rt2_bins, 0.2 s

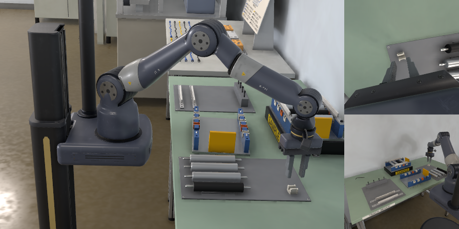R 602 -278 69, 0 1 -100, -99 -12 0, 30. Base. Camera 181 -1448 756, 4 92 -40, 100 -3 4

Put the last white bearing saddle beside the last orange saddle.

0 129 127 117 128 128 128 185 128 128 128
